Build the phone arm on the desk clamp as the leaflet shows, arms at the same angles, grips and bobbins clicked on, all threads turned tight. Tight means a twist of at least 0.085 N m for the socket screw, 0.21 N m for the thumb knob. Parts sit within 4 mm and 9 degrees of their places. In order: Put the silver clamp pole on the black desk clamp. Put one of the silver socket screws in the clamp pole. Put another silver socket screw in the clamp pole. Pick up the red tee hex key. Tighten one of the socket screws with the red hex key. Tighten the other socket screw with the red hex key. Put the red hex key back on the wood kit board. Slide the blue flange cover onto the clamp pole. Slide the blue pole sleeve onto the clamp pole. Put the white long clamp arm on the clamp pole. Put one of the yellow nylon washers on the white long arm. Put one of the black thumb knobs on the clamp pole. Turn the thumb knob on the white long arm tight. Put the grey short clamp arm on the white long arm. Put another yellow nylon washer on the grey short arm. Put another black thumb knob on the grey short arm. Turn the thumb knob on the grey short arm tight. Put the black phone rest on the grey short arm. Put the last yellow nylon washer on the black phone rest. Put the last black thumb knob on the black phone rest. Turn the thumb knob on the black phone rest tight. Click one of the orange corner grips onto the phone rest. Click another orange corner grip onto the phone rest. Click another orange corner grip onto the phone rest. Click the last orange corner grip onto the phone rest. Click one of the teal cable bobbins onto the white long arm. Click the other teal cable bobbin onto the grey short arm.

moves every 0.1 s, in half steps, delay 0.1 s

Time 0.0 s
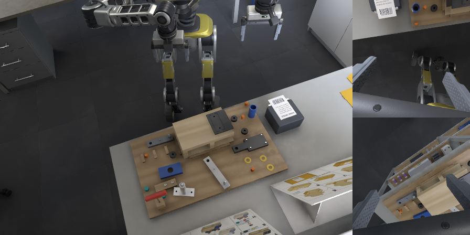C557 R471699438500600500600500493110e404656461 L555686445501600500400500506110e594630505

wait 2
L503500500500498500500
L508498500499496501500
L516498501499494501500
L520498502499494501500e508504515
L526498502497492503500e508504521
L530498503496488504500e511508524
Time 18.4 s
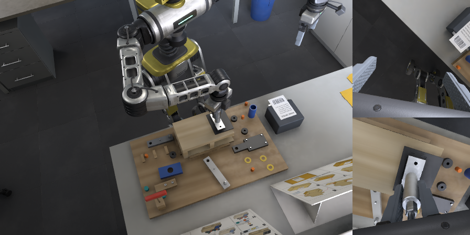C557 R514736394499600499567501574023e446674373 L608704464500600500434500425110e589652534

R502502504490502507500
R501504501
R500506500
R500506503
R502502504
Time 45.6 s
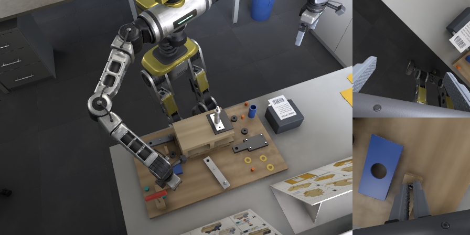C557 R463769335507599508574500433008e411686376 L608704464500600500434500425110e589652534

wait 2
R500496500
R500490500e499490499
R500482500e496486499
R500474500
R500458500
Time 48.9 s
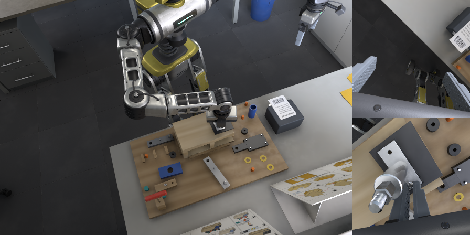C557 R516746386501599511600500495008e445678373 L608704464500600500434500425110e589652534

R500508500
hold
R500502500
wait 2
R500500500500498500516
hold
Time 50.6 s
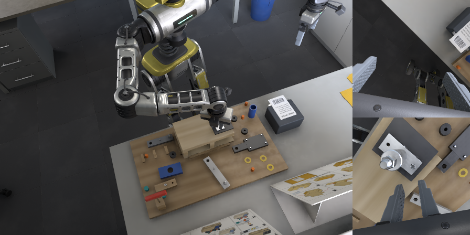C557 R511737380505599509592500461024e438675372 L608704464500600500434500425110e589652534

R449526452500600500500e438502502
R449526452500602500500e441504505
R449526452500602500500e445504506
R446526452500602500500
R448524451500602500500
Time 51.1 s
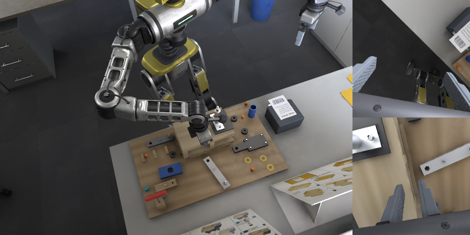C557 R498743369510599503532500405024e422676373 L608704464500600500434500425110e589652534

R446526452500602500500
R446526452500602500500
R446526452500602500500
R446526452500602500500
R445526451500602500500e480500506
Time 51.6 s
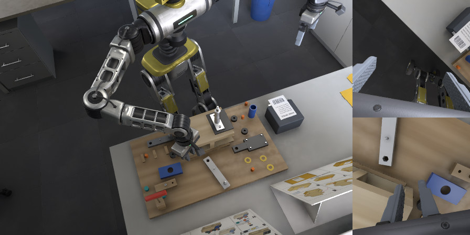C557 R482751355508599493434500425024e411678375 L608704464500600500434500425110e589652534

R443526452500602500500e483500506
R445524453500602500500
R444526455500602500500
R445526453500602500500
R449526458500596500500
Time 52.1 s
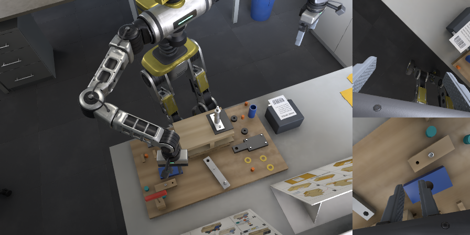C557 R467758342499599490401500511024e406680377 L608704464500600500434500425110e589652534

R455528463499584501500
R467528474499562501500
R480524484500538500500
R490516493500520500500
R497506497500508500500
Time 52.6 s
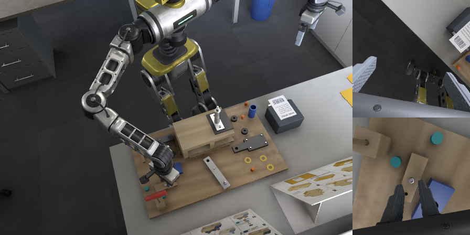C557 R458765334493599492424500565024e407683377 L608704464500600500434500425110e589652534

hold
R500500500
R500500500
R500504500
R499510499
R497516500
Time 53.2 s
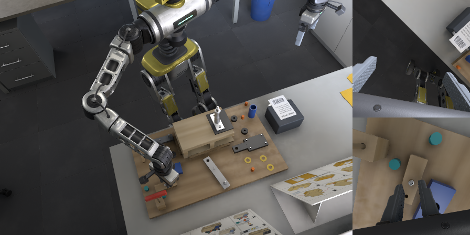C557 R457766334493599492425500566024e407684377 L608704464500600500434500425110e589652534

R500516500
R500512500
R500508500
hold
hold
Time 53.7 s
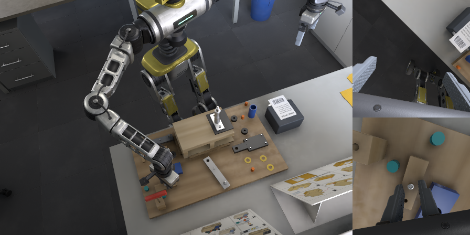C557 R457769334493599492425500566024e408685377 L608704464500600500434500425110e589652534

R500500500500500500497
hold
R500500500500500500497
R500500500500500500497
R500500500500500500497
R500500500500500500497
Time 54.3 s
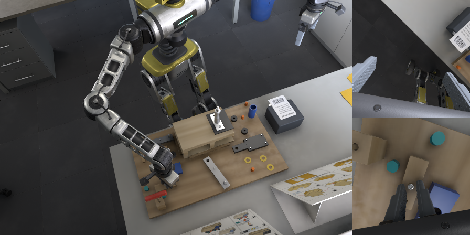C557 R457769334493599492425500566018e408685377 L608704464500600500434500425110e589652534

R500500500500500500497
R500500500500500500497
R500500500500500500497
R500500500500500500497
hold
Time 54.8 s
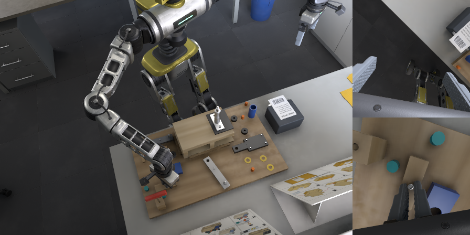C557 R457769334493599492425500566010e408685377 L608704464500600500434500425110e589652534

R500500500500500500497
hold
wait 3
R500496500
R500490500
R500482500
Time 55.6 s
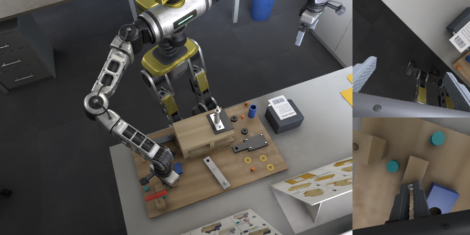C557 R457769334493599492425500566008e408685377 L608704464500600500434500425110e589652534

R501474501
R506464505500498500500e494482500
R510454512500496500500e490474502
R522448529500492500500e489480503
R534444546500488500500e493486502
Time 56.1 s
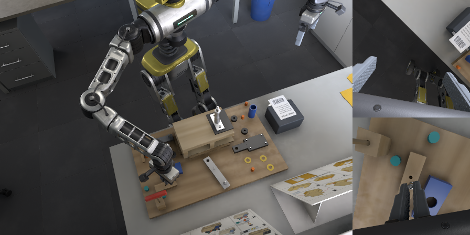C557 R458762335493599492424500566008e406681377 L608704464500600500434500425110e589652534

R547446561499484501500e501486499
R554450571501480501500e511482494
R559452575501478501500
R559454575500478500500
R560452576500478500500
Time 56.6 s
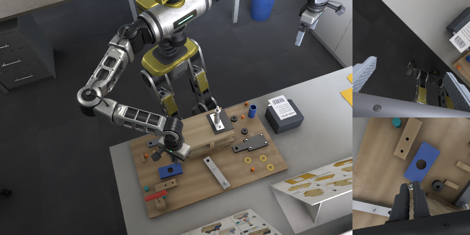C557 R471746352494599491415500552008e407677377 L608704464500600500434500425110e589652534

R560452576503478500500
R559452575503478500500
R559454575500478500500
R559454575500478500500
R559452575500478500500e566476491
